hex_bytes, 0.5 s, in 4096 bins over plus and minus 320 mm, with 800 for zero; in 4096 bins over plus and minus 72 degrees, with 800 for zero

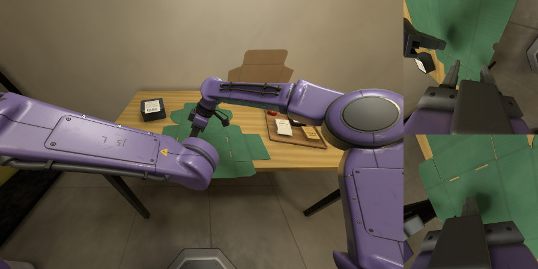R -39 393 402, -37 92 -8, 13 14 98, 0. L -35 371 261, -10 81 58, 2 59 -81, 50. Base. Head -1 43. Camera 455, 0 68 73, 100 0 0

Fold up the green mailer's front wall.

7EA90375E7B4893743FFF800800800800800800773800800800800800
